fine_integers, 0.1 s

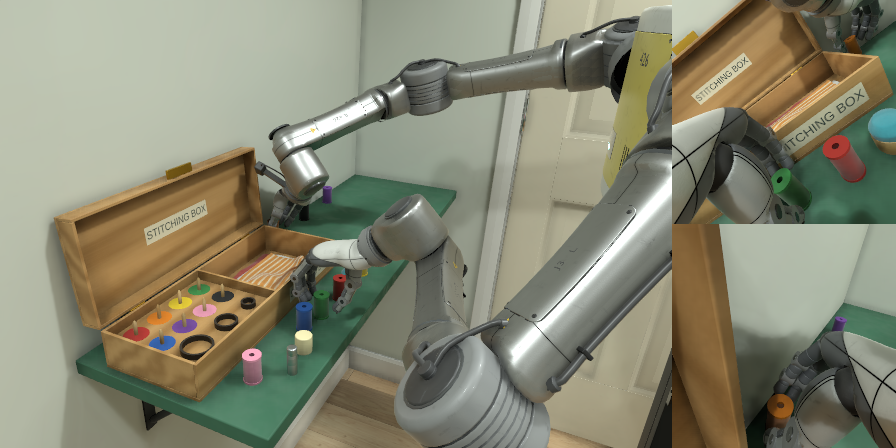R 774 -169 40, 47 -1 -88, 12 -99 7, 36, tips 14 25 134, 25 77 135, 7 77 135, -11 77 132. L 548 100 37, 22 -3 -98, -97 11 -22, 38, tips 14 -24 134, 25 -78 135, 6 -78 135, -12 -78 132. Base. Camera 296 808 498, 29 -87 -39, -95 -32 3
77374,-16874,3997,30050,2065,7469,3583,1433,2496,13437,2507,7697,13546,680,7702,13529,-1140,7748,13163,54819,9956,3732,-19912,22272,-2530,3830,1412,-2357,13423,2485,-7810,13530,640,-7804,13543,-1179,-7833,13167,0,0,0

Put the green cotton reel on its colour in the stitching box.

77377,-16877,4005,30051,2065,7468,2547,1533,3096,13437,2507,7197,13546,680,7202,13529,-1140,7148,13163,54827,9959,3754,-19908,22271,-2533,2820,1498,-2871,13423,2485,-7310,13530,640,-7304,13543,-1179,-7233,13167,-7,-1,-2
